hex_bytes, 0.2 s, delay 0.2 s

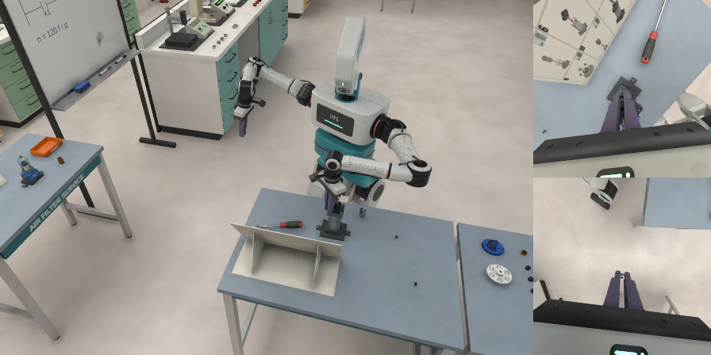R -148 1088 1593, -13 99 5, -38 0 -93, 9. L 230 1182 1158, 0 100 0, -45 0 90, 9. Base. Camera 1348, -2 65 76, 100 3 0

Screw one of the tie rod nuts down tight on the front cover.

800800800800800800FF37FE80A8018028009D1FFF800800800
